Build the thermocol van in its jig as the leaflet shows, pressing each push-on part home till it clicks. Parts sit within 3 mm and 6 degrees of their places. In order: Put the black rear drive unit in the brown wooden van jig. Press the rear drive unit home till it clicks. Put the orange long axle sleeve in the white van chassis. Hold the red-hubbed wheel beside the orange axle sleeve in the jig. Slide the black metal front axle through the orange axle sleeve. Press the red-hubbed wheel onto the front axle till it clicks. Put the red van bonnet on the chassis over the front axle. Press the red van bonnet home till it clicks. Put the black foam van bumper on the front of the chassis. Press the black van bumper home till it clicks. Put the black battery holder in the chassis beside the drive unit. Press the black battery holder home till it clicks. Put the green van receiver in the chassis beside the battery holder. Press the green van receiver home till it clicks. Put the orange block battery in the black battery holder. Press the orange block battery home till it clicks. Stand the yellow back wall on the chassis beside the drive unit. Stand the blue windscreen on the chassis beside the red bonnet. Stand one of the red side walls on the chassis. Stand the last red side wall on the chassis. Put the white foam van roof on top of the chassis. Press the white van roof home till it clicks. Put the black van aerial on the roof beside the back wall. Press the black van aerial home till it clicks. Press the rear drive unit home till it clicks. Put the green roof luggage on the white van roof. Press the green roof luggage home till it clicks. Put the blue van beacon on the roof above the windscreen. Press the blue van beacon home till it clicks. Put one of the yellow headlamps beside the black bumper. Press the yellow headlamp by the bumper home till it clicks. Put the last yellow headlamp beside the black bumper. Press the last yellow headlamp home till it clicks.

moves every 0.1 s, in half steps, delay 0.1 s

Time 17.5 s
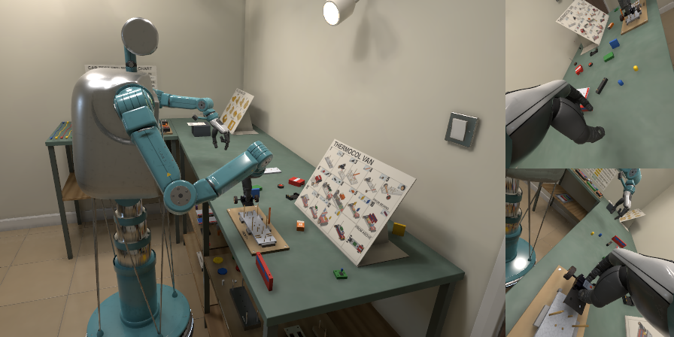C520 R499634530500600501473500596008t515531624i515563625m506545562e452608472 L464623653500600500411500545025t515481624i515426626m506456574e375572686

R499512502
hold
hold
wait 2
R500502500498500499500
R500504500494498500500
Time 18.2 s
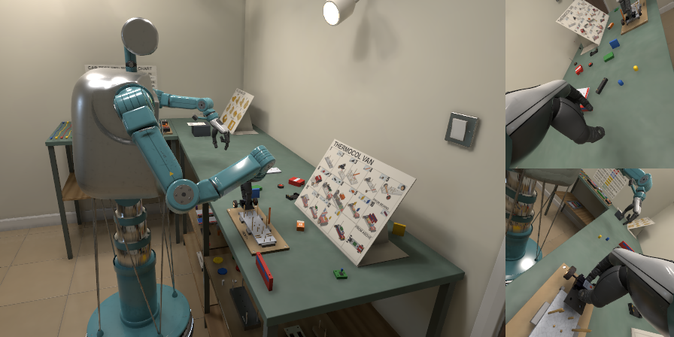C520 R499637530500600500468500595008t515531624i515563625m506545562e453608473 L464623653500600500411500545025t515481624i515426626m506456574e375572686

R500506500491498501500
R500508500
R500510500
R498510499
R500508500
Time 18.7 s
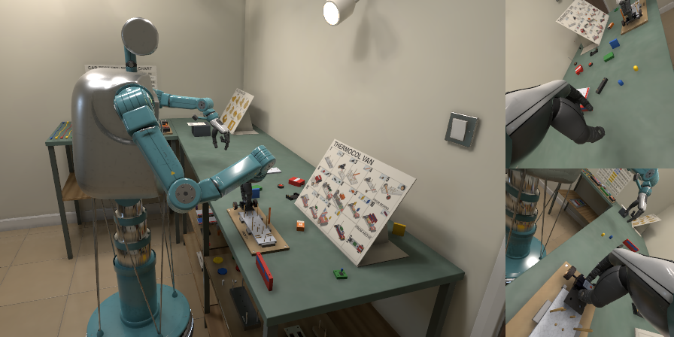C520 R499639530500600496467504594008t515531624i515563625m506545562e453608474 L464623653500600500411500545025t515481624i515426626m506456574e375572686

R500506500
R500504500
R500506500
R500508500
hold
